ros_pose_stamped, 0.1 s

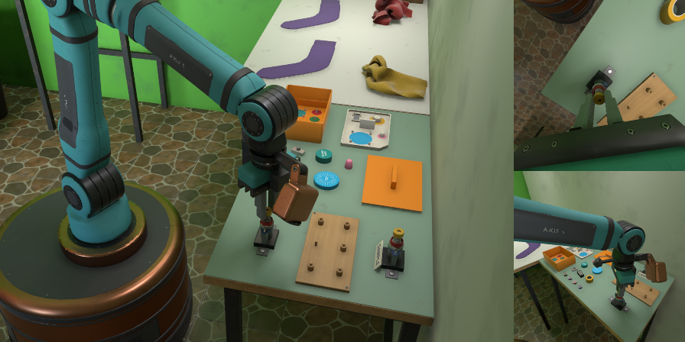R 608 -297 84, 0 0 -100, 64 77 0, 19. Camera 734 -1123 804, -14 79 -60, 98 18 0
pose: {position: {x: 0.6077, y: -0.2968, z: 0.0844}, orientation: {x: 0.339, y: 0.941, z: 0.001, w: 0.002}}
gripper: {position: 0.0193}

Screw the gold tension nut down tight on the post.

pose: {position: {x: 0.6076, y: -0.2968, z: 0.0850}, orientation: {x: 0.599, y: 0.801, z: 0.000, w: 0.001}}
gripper: {position: 0.0164}
